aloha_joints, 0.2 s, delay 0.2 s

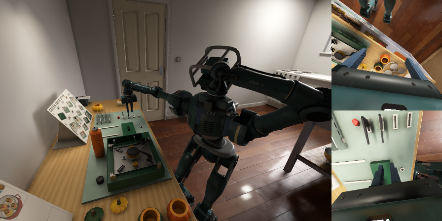R joints 110 104 -87 107 -87 113 108, 273 -539 129, 0 1 -100, -96 26 1, 18. L joints 155 41 -111 106 142 -102 62, 309 170 327, 0 0 -100, 0 100 0, 110. Torso joints 314. Base. Camera 777 419 618, -62 -67 -42, -74 67 2
[2.708, 0.724, -1.930, 1.857, 2.476, -1.777, 1.075, 1.00, 1.928, 1.820, -1.526, 1.861, -1.526, 1.972, 1.889, 0.17, 0.314, 0.000, 0.000, 0.000]

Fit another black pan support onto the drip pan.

[2.704, 0.728, -1.930, 1.867, 2.472, -1.771, 1.078, 1.00, 1.645, 1.894, -1.368, 1.639, -1.576, 1.850, 1.671, 0.17, 0.316, 0.000, 0.000, 0.000]
